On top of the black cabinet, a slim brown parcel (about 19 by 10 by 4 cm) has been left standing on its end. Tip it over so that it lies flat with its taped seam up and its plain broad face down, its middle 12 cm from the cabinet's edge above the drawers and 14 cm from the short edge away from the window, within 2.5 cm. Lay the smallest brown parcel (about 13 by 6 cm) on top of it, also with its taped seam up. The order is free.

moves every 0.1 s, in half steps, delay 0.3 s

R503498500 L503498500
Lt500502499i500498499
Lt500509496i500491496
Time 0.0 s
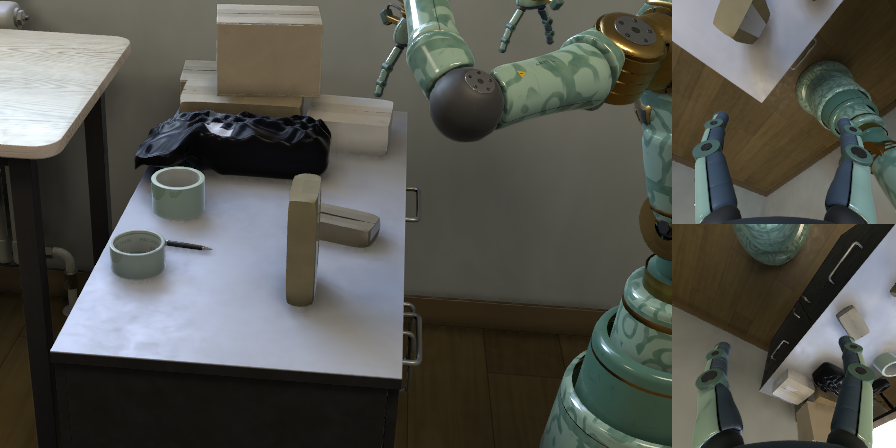C528 R584634657500600500415500447083t500451596i500549597e642599682 L533630592499600500585501553083t500550596i500450597e546614537

Lt500517489i500483489
Lt500520485i500480485
Lt500515487i500484487
hold
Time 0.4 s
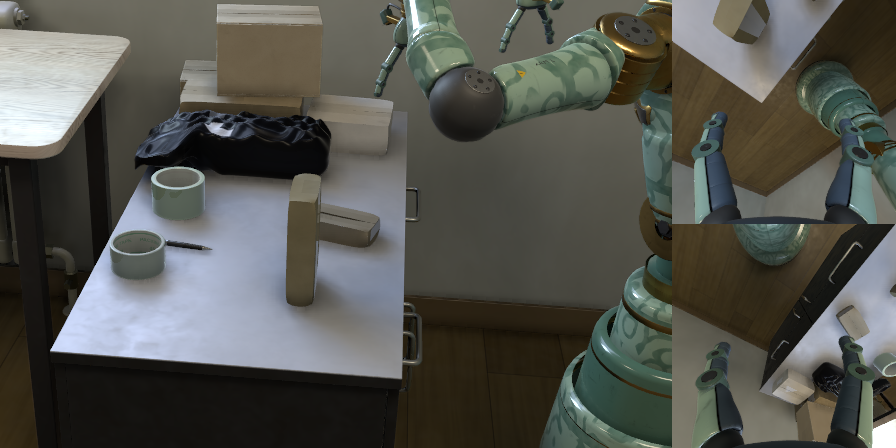C528 R584634657500600500415500447083t500451596i500549597e642599682 L533630592499600500585501553083t500558592i500443593e546614537

hold
Li500498498
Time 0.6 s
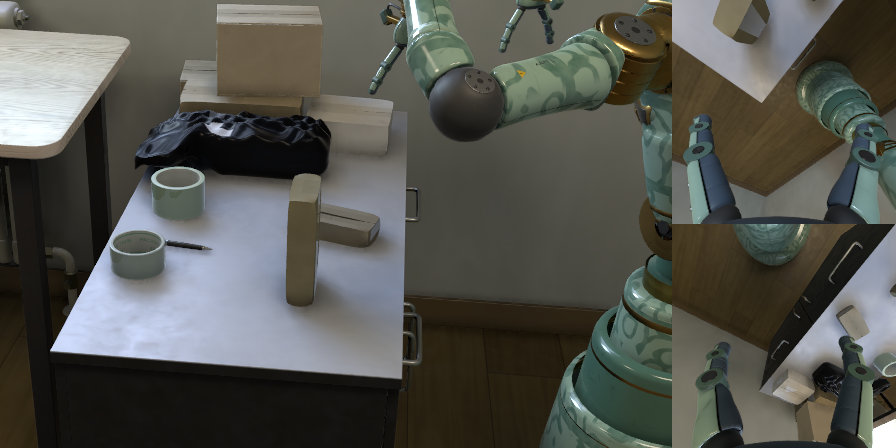C528 R584634657500600500415500447083t500451596i500549597e642599682 L533630592499600500585501553083t500570583i500432584e546614537

Li500500501
L503498500500524500500t500497503
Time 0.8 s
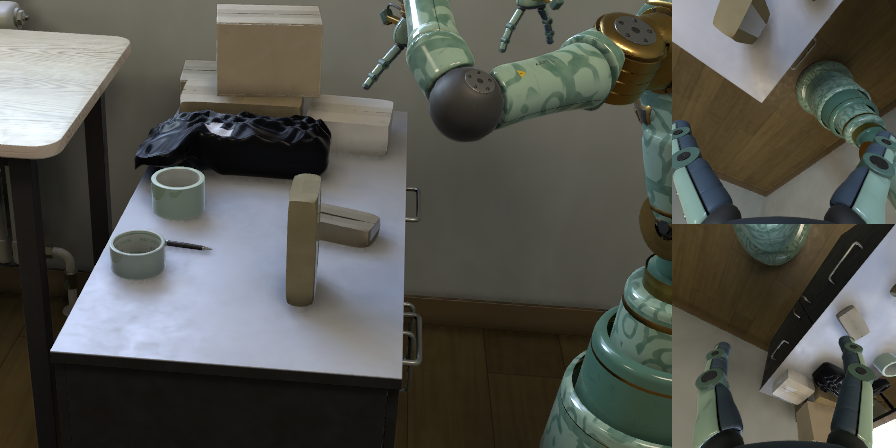C528 R584634657500600500415500447083t500451596i500549597e642599682 L533630592499600500585501553083t500573580i500428581e546614537

L503498500500562500500t500494507i500511510
L504498498500586500500t500497503i500503503
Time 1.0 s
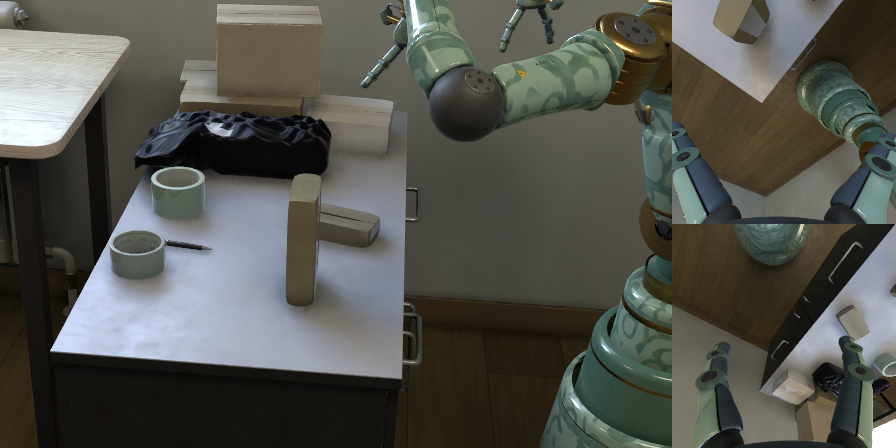C528 R584634657500600500415500447083t500451596i500549597e642599682 L533630592499600500585501553083t500573579i500427580e546614537

L504498498500592500500t500495505i500511509e497496500
L503498500500592500500t500486510i500529514
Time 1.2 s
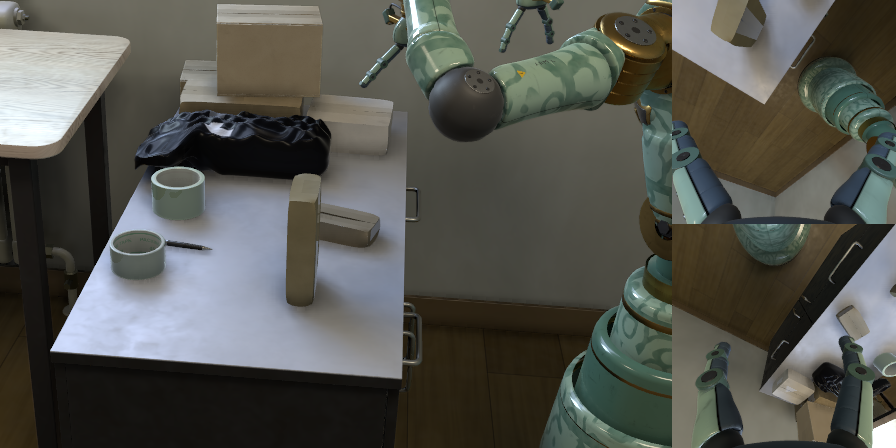C528 R584634657500600500415500447083t500451596i500549597e642599682 L533630592500600499597501525083t500569584i500432585e545615537

L503498500502592501500t500500499i500501500
L503498500502592501500t500493505i500518507
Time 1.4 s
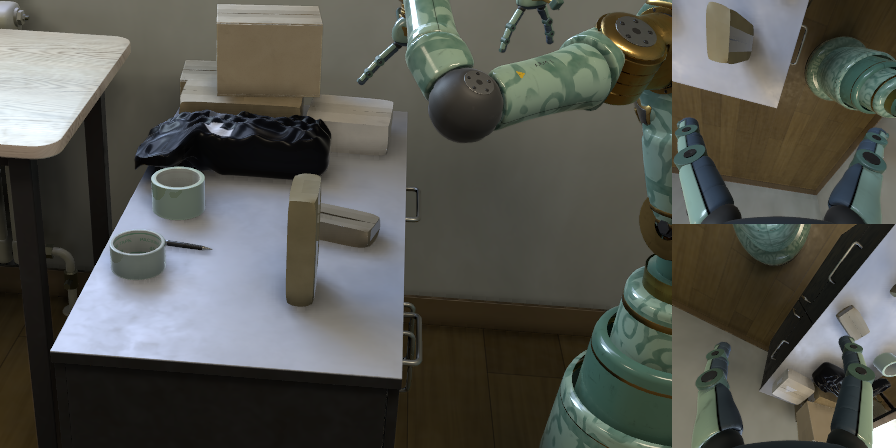C528 R584634657500600500415500447083t500451596i500549597e642599682 L533630592500600499600500498083t500568585i500434587e546615537

L503498500500592500500t500508493i500483489e497494500
L494506501500574500500
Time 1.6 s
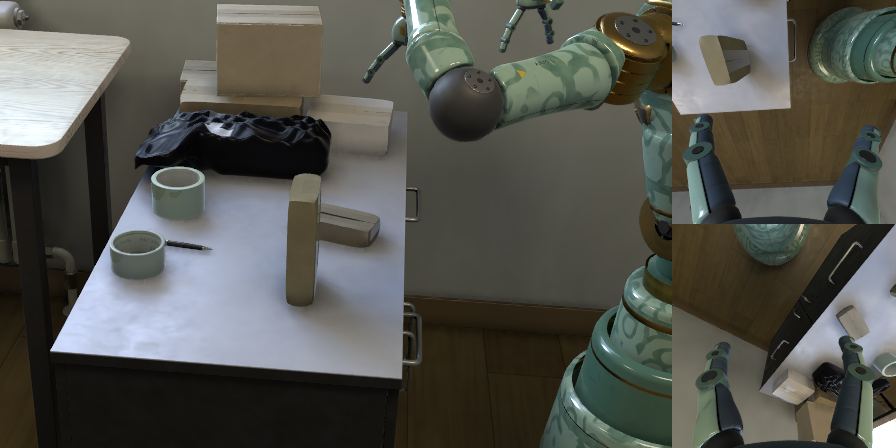C528 R584634657500600500415500447083t500451596i500549597e642599682 L533630592499600500593501464083t500560591i500449596e546615537

L481520505500544500500
L467534509500530500500i500493494e495508509
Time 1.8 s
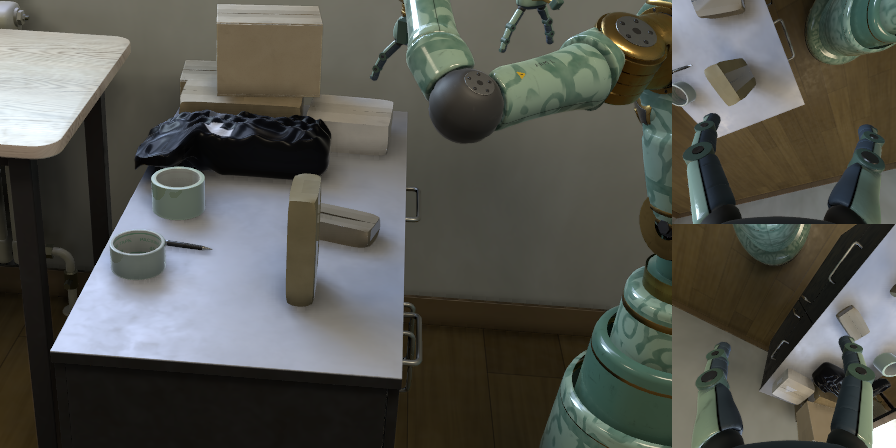C528 R584634657500600500415500447083t500451596i500549597e642599682 L532630592499600500571500429083t500564588i500443593e546614537

L458544515500530500500t500501499e490510515
Re497504500 L452548515500532500500e489508517
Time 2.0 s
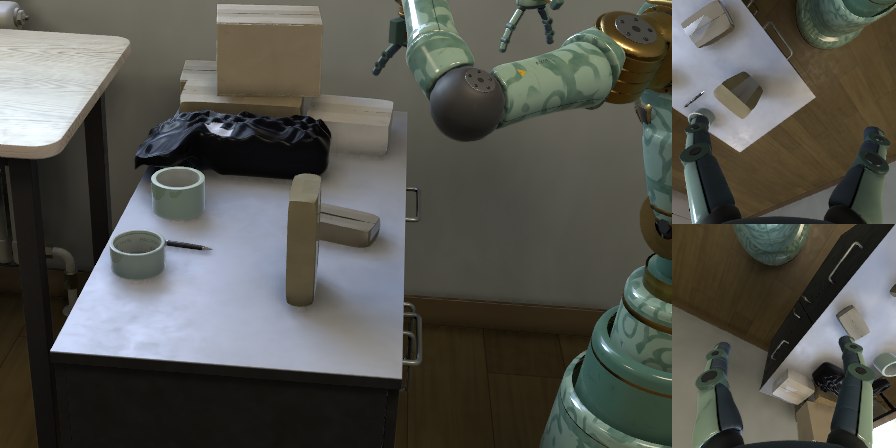C528 R584634657500600500415500447083t500451596i500549597e642599682 L529633593500600500560500420083t500568584i500433586e546614537

Re497500500 L449550516502534501500e488504518
L451550517502534501500e488498521
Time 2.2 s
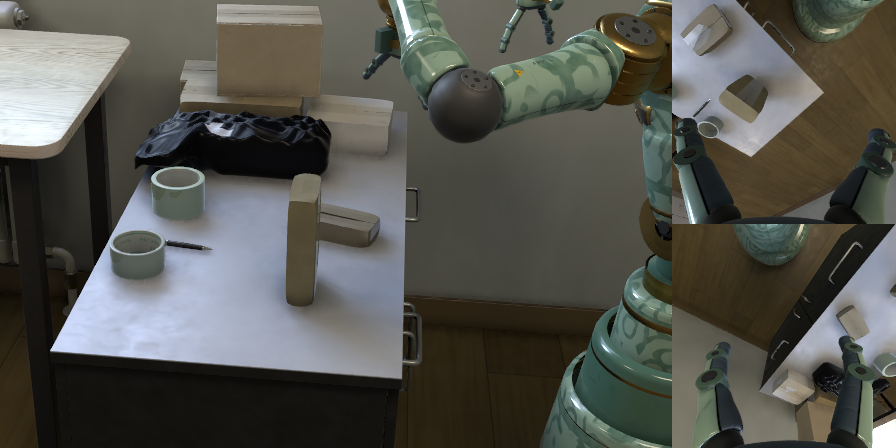C528 R584634657500600500415500447083t500450596i500549597e642599682 L525637594500600500553500415083t500568584i500432585e545616538

Re497500500 L452550515500534500500e484494523
L450548514500534500500
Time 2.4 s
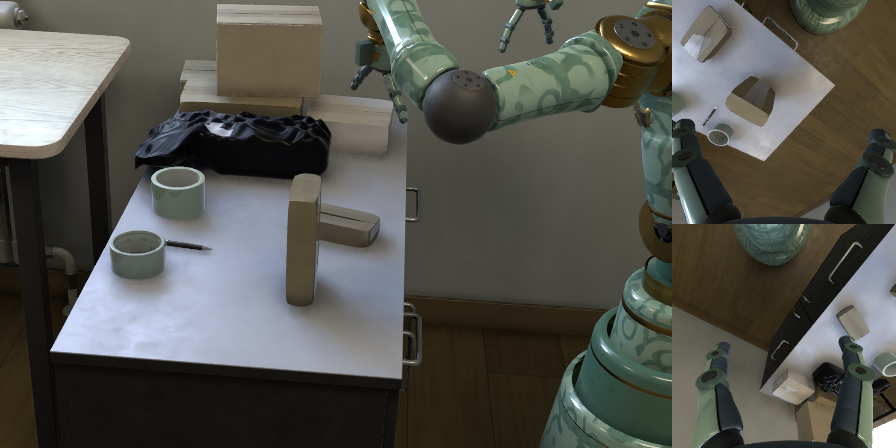C528 R584634657500600500415500447083t500450596i500549597e642599682 L518644597500600500538500408083t500568584i500432584e543616540

L450548514500534503500
L451550517500534503500
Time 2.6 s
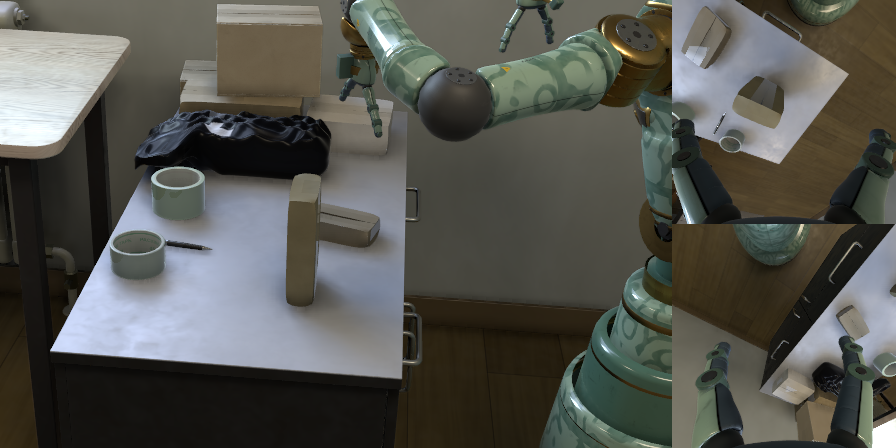C528 R584634657500600500415500447083t500451596i500549597e642599682 L514648598500600500529500404083t500568584i500432584e542616542

L452550515500532500500e479476542
Re500496497 L459540513500528500500e482472542
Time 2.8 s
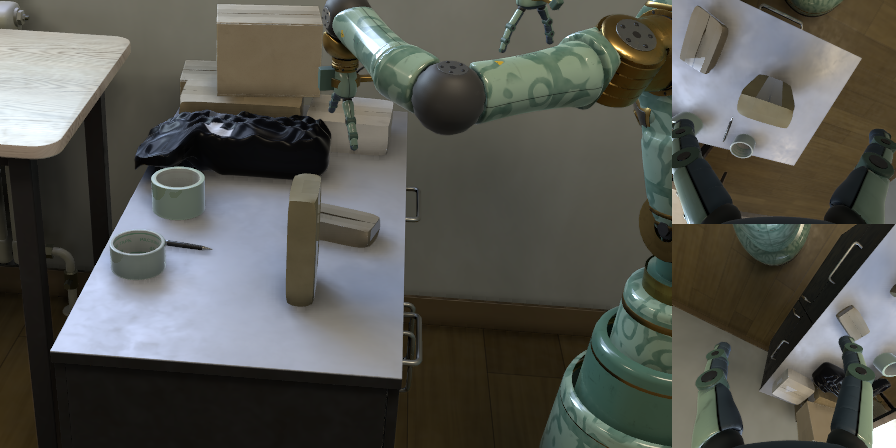C528 R584634657500600500415500447083t500450596i500549597e642599682 L508654600500600500516500401083t500568584i500432584e540615545

L470530509502522501500
L482518506502514501500
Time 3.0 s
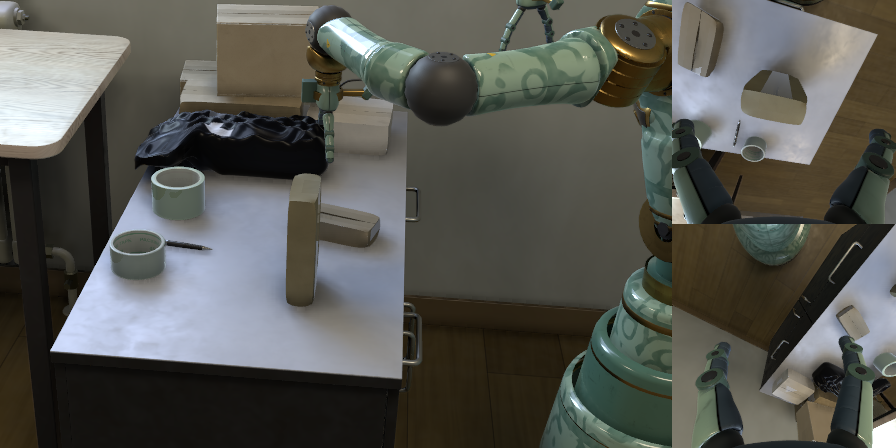C528 R584634657500600500415500447083t500450596i500549597e642599682 L501661602500600500501500400083t500568584i500432584e538612549

hold
hold
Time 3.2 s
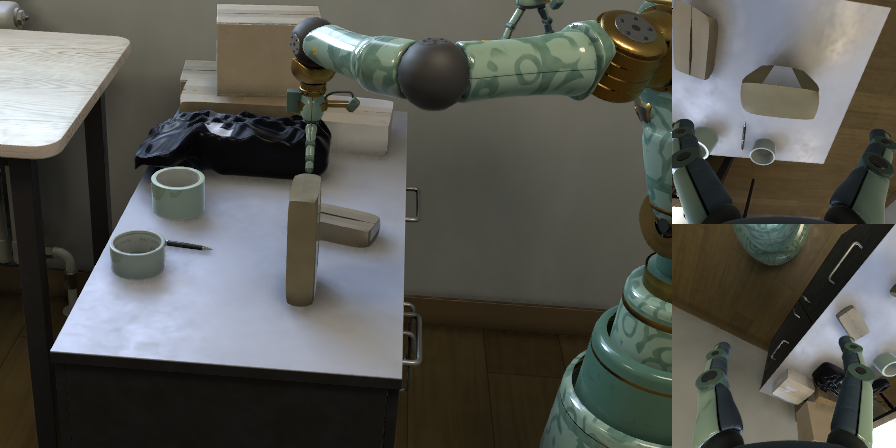C528 R584634657500600500415500447083t500450596i500549597e642598682 L498664603500600500495500400083t500568584i500432584e537610553

L504496498
hold
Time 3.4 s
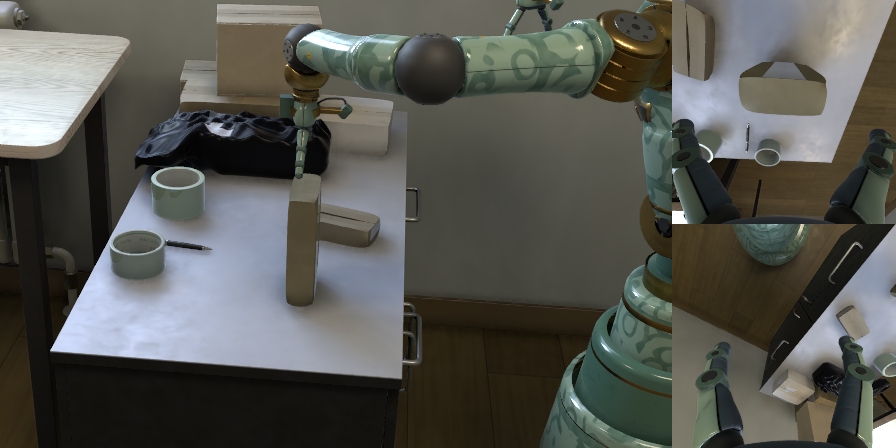C528 R584634657500600500415500447083t500450596i500549597e642598682 L497665604500600500492500400083t500568584i500432584e536610554

hold
L507494498
hold
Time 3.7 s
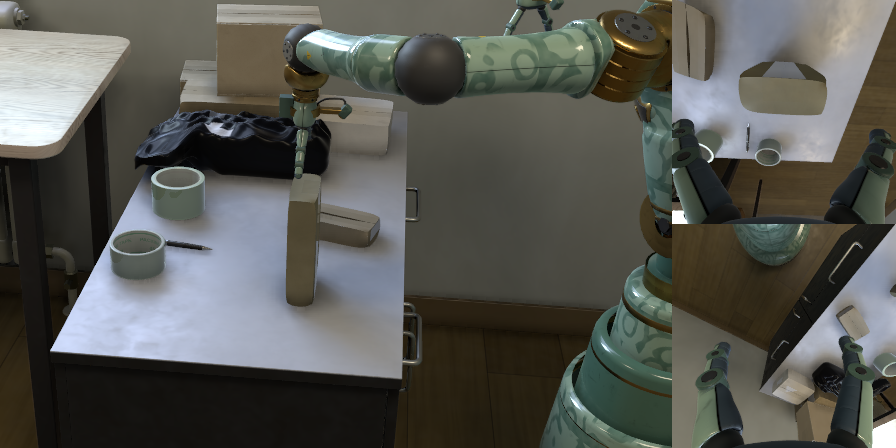C528 R584634657500600500415500447083t500450596i500549597e642598682 L497665603500600500492500400083t500568584i500432584e536610554

hold
hold
L506514502i500502502
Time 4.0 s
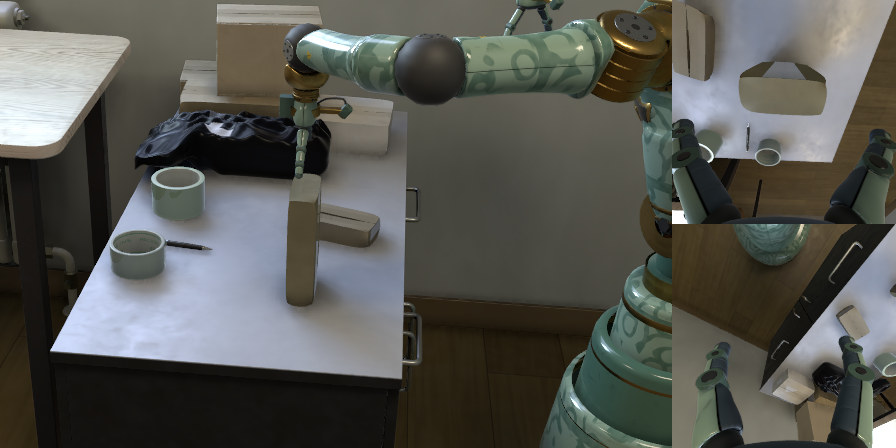C528 R584634657500600500415500447083t500450596i500549597e642598682 L498664603500600500493500400083t500568584i500432584e536610553

L509532502498498499500t500497502i500507506
L509544502i500504503
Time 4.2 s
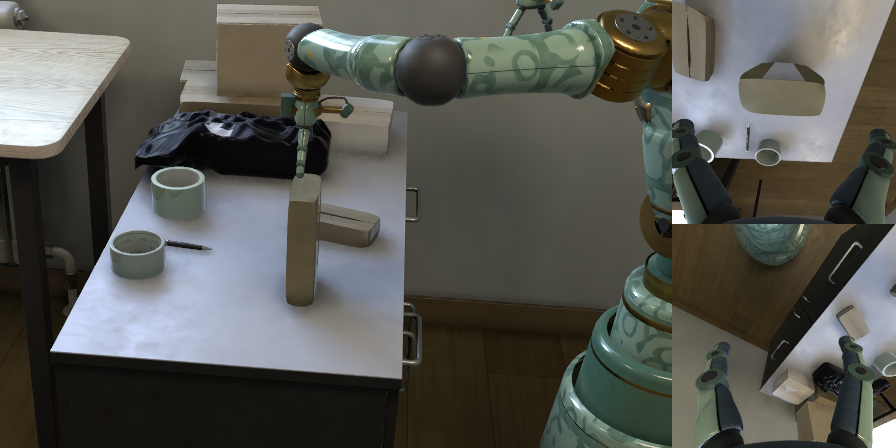C528 R584634657500600500415500447083t500450596i500549597e642598682 L498664603500600500493500400083t500568584i500432584e536610553

L506548502t500497503e492494519
L504540498t500499501i500501501e492494519
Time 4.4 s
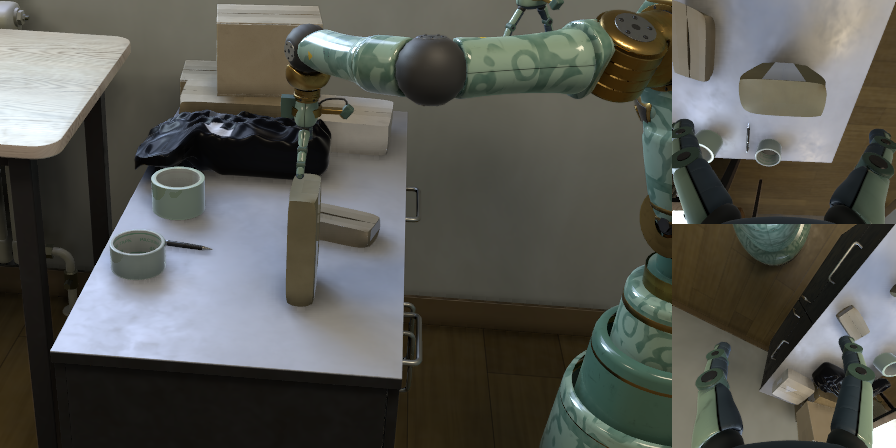C528 R584634657500600500415500447083t500450596i500549597e642598682 L498667604500600500493500400083t500568584i500432585e536610554

L502526497t500499501i500500499e493496515
L503512500t500498501i500503502e494496511
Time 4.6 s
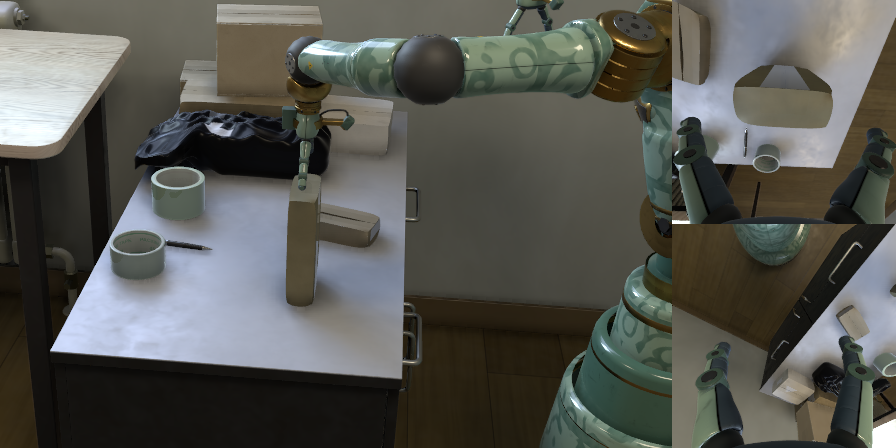C528 R584634657500600500415500447083t500450596i500549597e642598682 L499674604501600500493500400083t500566586i500436588e535610556

L503502500t500495503i500509505
Lt500498501i500502501
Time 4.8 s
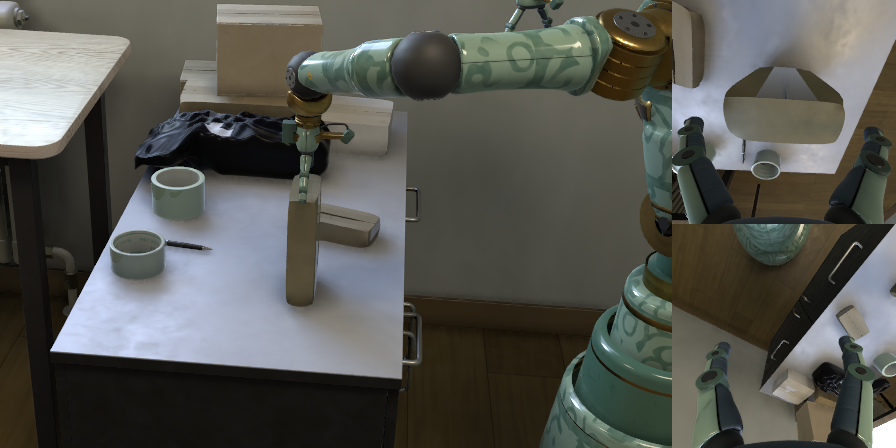C528 R584634657500600500415500447083t500450596i500549597e642598682 L499677604501600500493500400083t500565586i500436588e535610557

Lt500495503i500505503
Lt500496503i500504503
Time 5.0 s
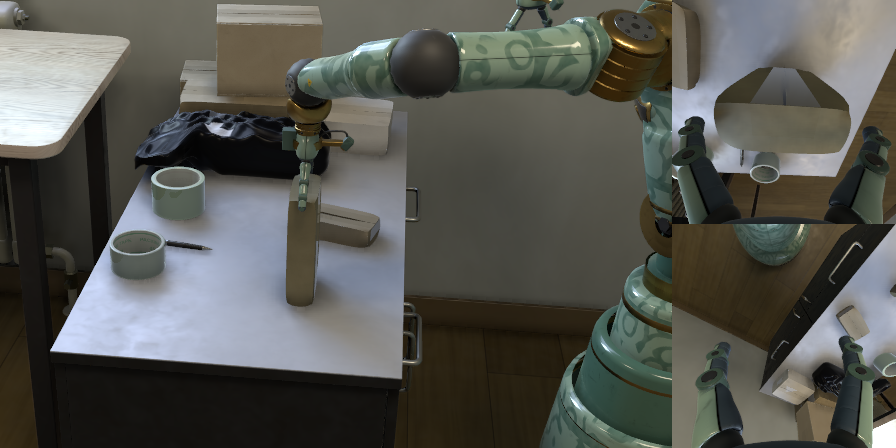C528 R584634657500600500415500447083t500451596i500549597e642598682 L499678604501600500493500400083t500564587i500438589e535610558

hold
Lt500496503i500504503
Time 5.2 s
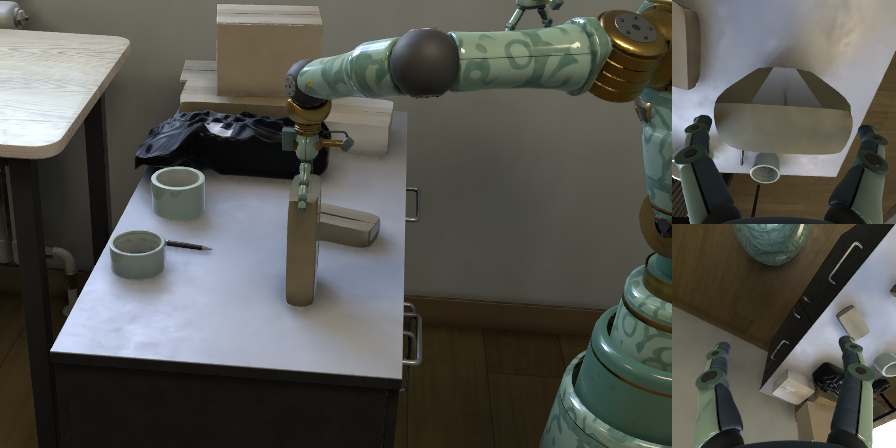C528 R584634657500600500415500447083t500450596i500549597e642598682 L499678604501600500493500400083t500562588i500441591e535610558

Lt500496503i500506503
Lt500496503i500501501
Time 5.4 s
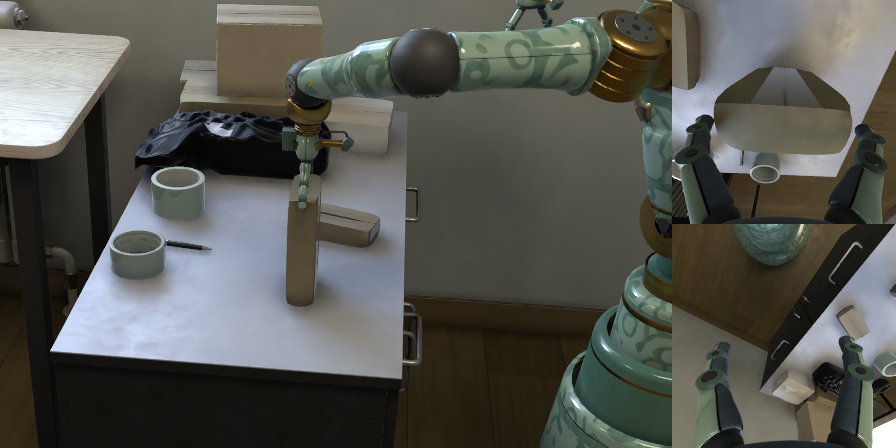C528 R584634657500600500415500447083t500450596i500549597e642598682 L499678604501600500493500400083t500558591i500444593e535610558

Lt500501500i500503501
Lt500496502i500509504
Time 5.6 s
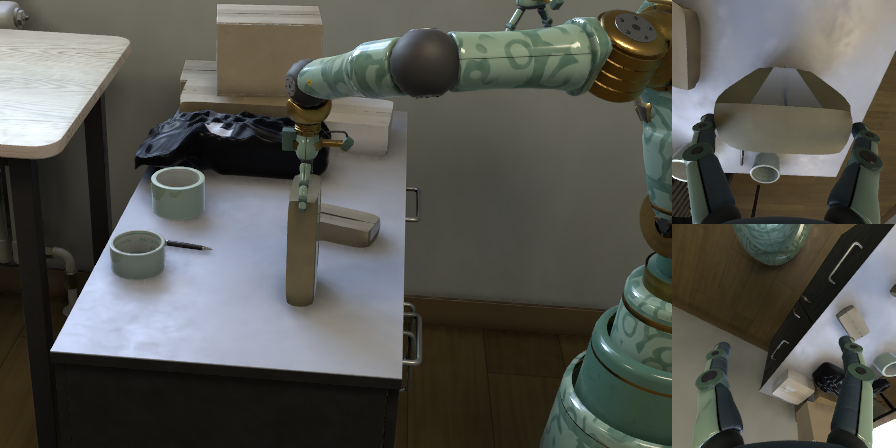C528 R584634657500600500415500447083t500450596i500549597e642598682 L499678604501600500493500400083t500557592i500444593e535610558

Lt500492503i500517506
Lt500488504i500521506
Lt500489504
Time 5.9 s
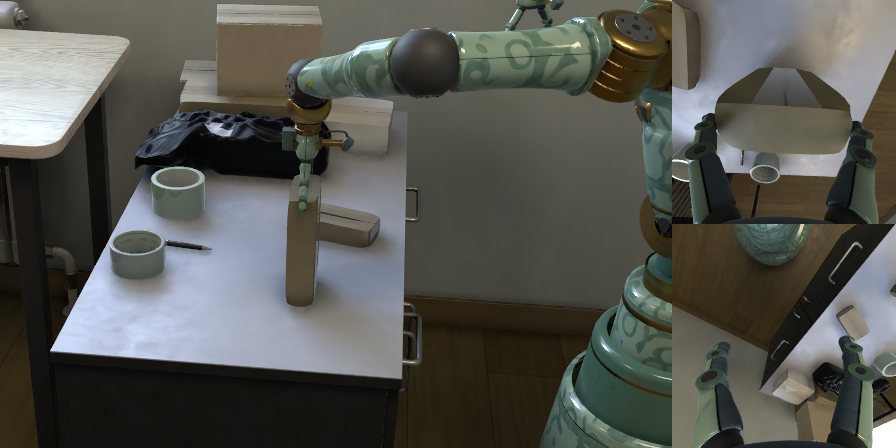C528 R584634657500600500415500447083t500450596i500549597e642598682 L499677604501600500493500400083t500556593i500446594e535610558

Lt500489505i500520506
Li500517505
Lt500489505
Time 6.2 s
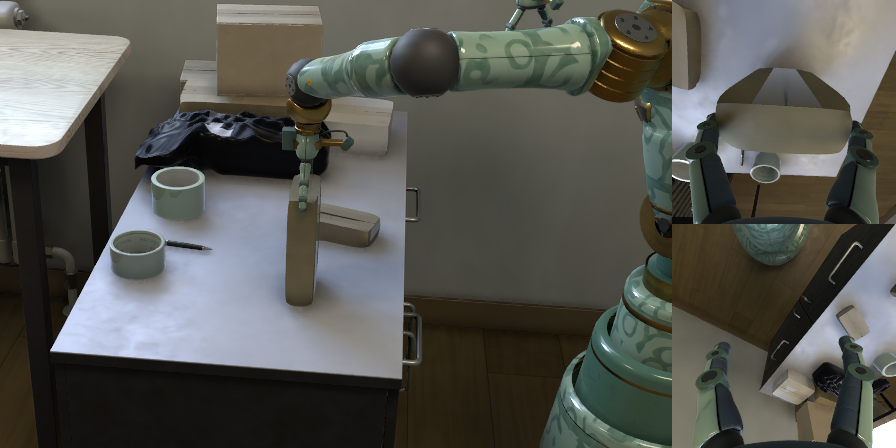C528 R584634657500600500415500447083t500450596i500549597e642598682 L499677604501600500493500400083t500554593i500449595e535610558

Li500516505
L503498500499498502500
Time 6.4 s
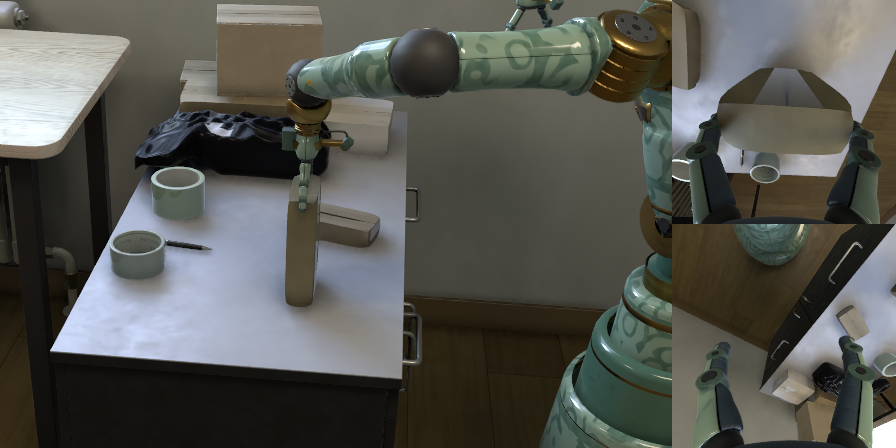C528 R584634657500600500415500447083t500450596i500549597e642598682 L499677604501600500493500400083t500556593i500450595e535610558

L503498500499484502500
L503498500500466500500e497492508
L503498500500444500500
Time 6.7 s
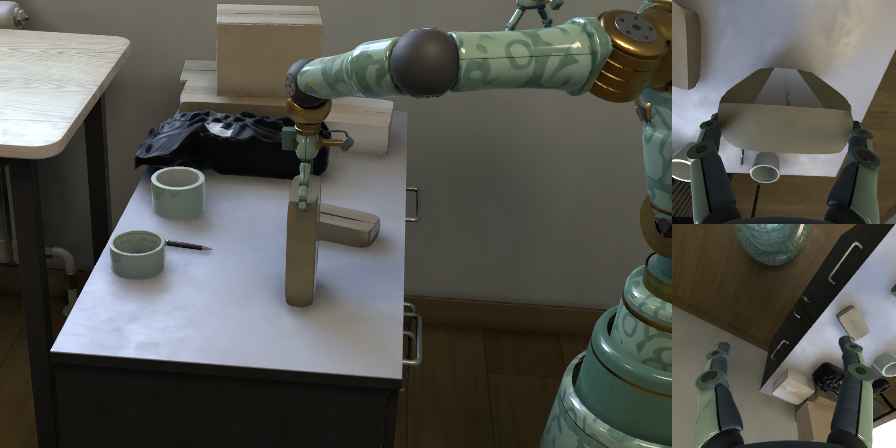C528 R584634657500600500415500447083t500450596i500549597e642598682 L499677604500600499494499400083t500555593i500450595e535610558

L503498500500424500500
L503498500502416501500
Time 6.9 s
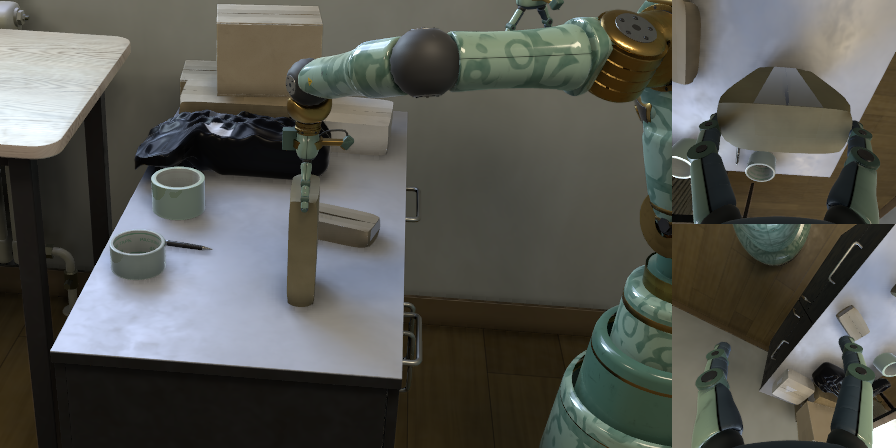C528 R584634657500600500415500447083t500450596i500549597e642598682 L499677604500600499506499400083t500555593i500449595e535609558

L504498498500416500500
L504498498500414500500
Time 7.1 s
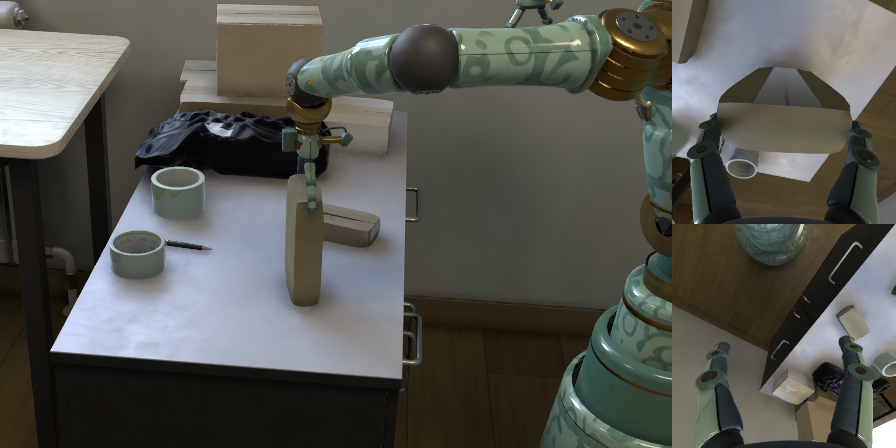C528 R584634657500600500415500447083t500450596i500549597e642598682 L499677604501600499534499406083t500555593i500449595e535608558

L503498500499414502500
L503498500499414502500
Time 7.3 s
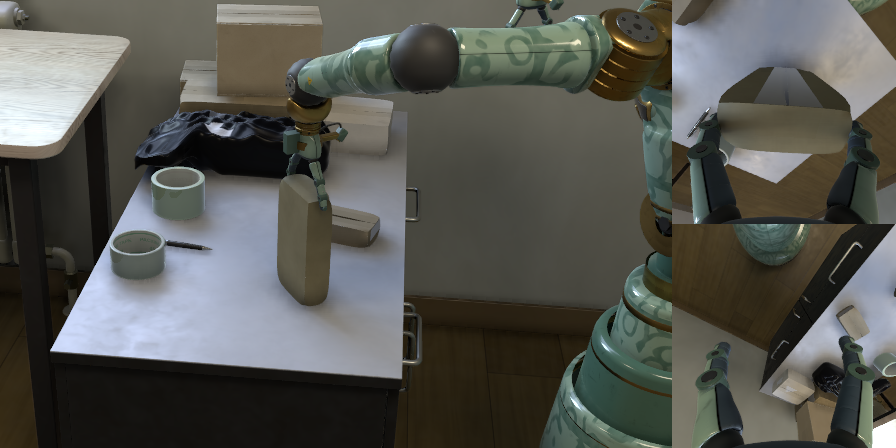C528 R584634657500600500415500447083t500450596i500549597e642598682 L499677604501600500568499427083t500555593i500449595e535608558

L501498498500414500500
L502498497500414500500
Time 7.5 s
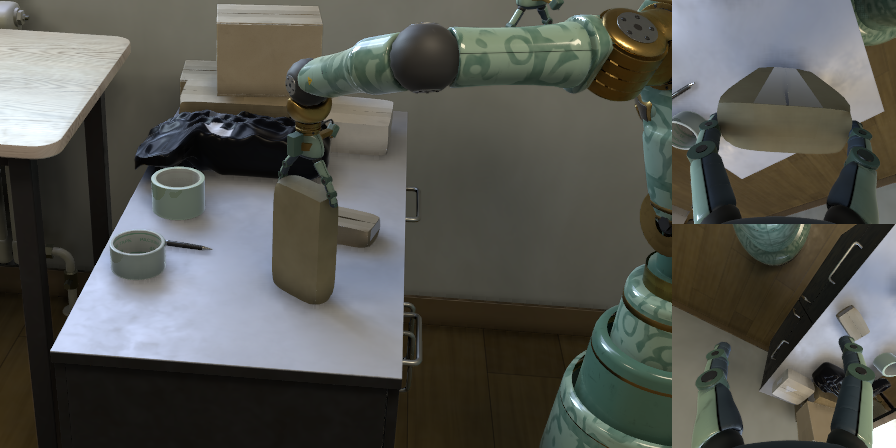C528 R584634657500600500415500447083t500450596i500549597e642598682 L499677604500600499584500445083t500555593i500449595e535608558

L504498498500414500500
L503498500500414500500
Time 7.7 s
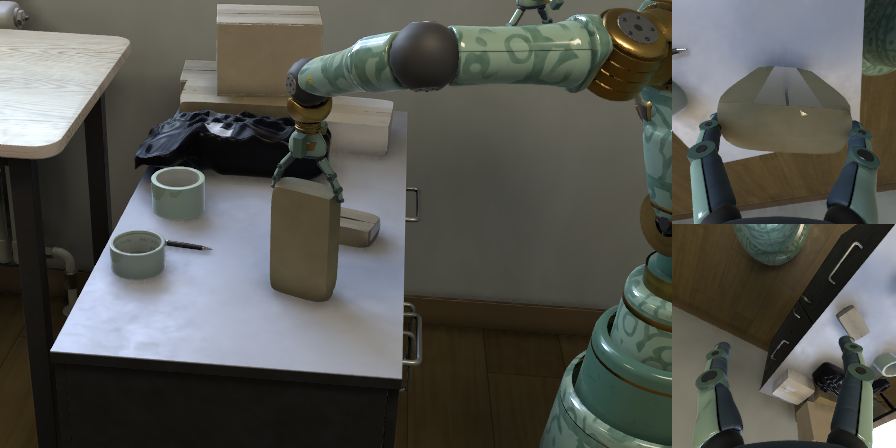C528 R584634657500600500415500447083t500450596i500549597e642598682 L498677604500600500599500483083t500555593i500449595e535608559

L504496495502420501500t500487505i500516505
L512496479511452506500
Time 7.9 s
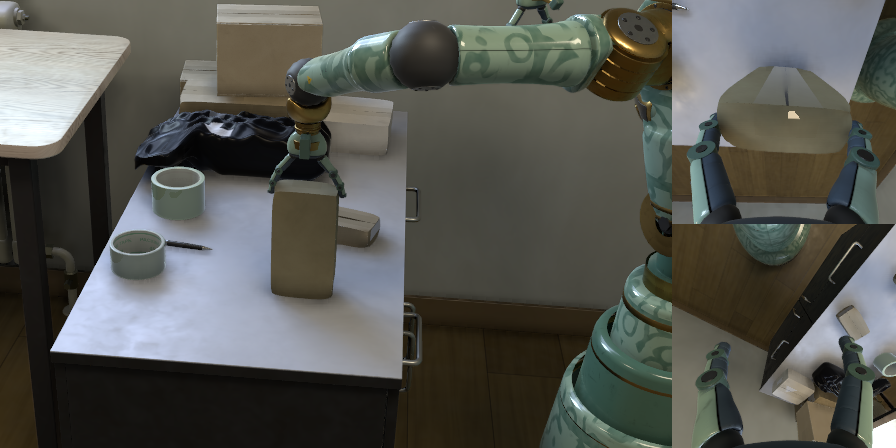C528 R584634657500600500415500447083t500450596i500549597e642598682 L499677604500600500600500507083t500555593i500449595e535607559

L523498465521484509500
L531500455527498511500e557602400
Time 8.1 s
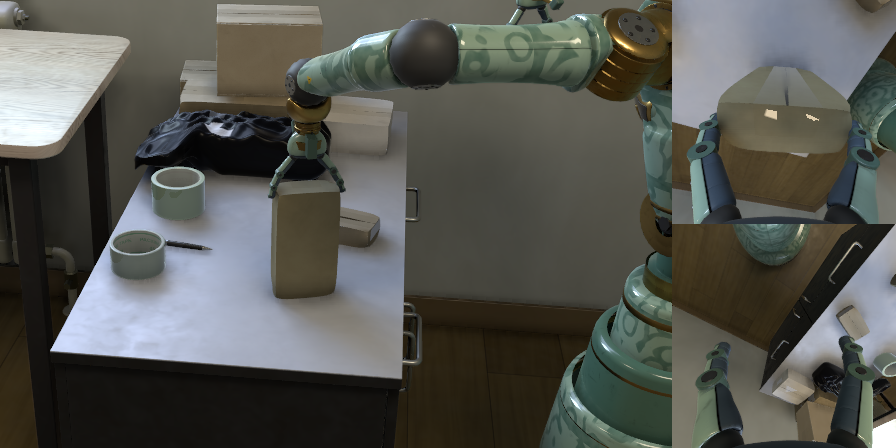C528 R584634657500600500415500447083t500450596i500549597e642598682 L499677604500600500593500537083t500555593i500449595e535607558

L533504449530500514500e579626404
L533508449532502515500
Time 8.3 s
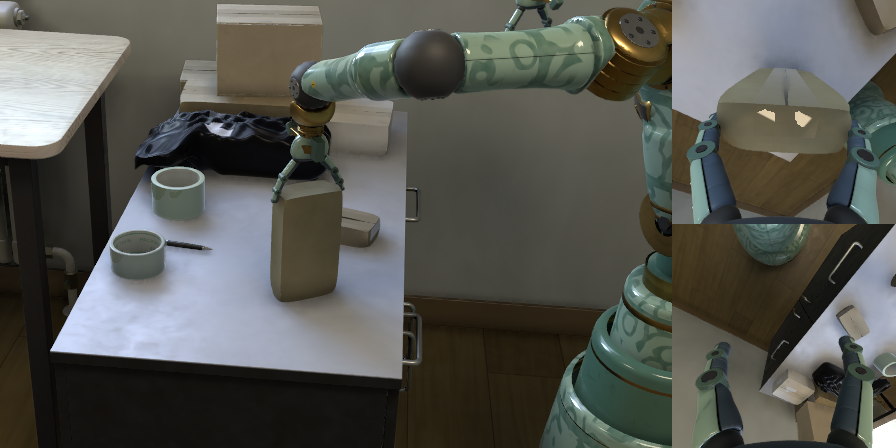C528 R584634657500600500415500447083t500450596i500549597e642598682 L501677598495599510590500544083t500554594i500448595e538612549

L530514440530500517500t500490503i500520506
R503500500 L531522438530500517500
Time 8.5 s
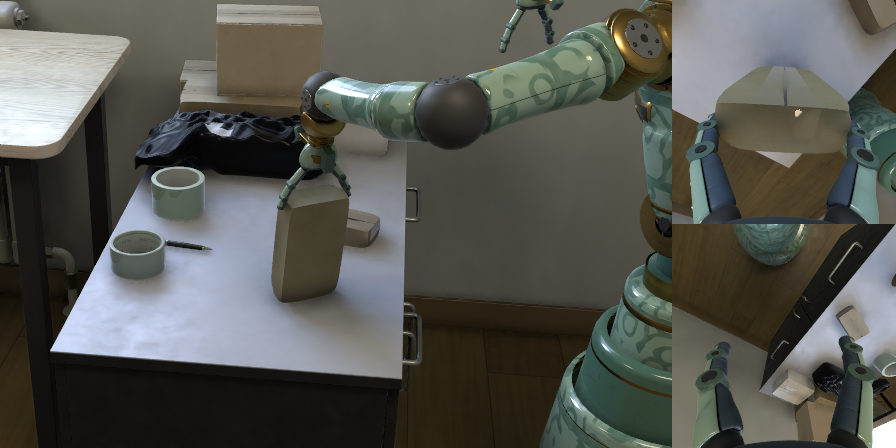C528 R584634657500600500415500447083t500450596i500549597e642598682 L504677593490597522590499544083t500553594i500447594e547627538

L531528438530500517500
L531536438530500517500
